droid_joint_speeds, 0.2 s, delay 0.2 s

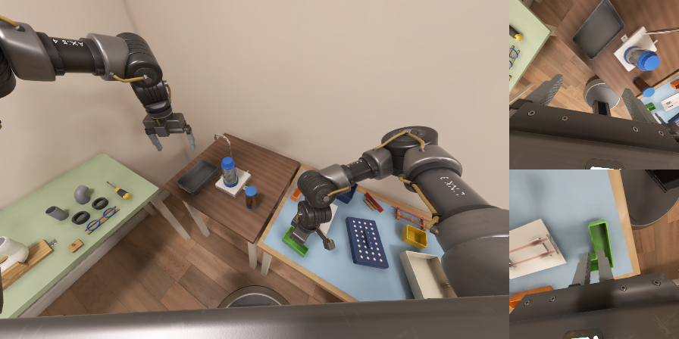R joints 80 24 -117 125 -69 -25 -39, 351 -180 63, 1 0 -100, -74 67 -1, 14. L joints 118 23 -128 83 -66 28 148, 600 262 310, 0 0 -100, 0 -100 0, 110. Torso joints 784. Base. Camera 128 -2 714, 66 -2 -75, -4 -100 0

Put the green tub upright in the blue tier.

[-0.01, -0.01, 0.00, 0.00, 0.00, 0.00, 0.00, 0.87, 0.00, 0.00, 0.00, 0.00, 0.00, 0.00, 0.00, 0.00, 0.000, 0.000, 0.000, 0.00]
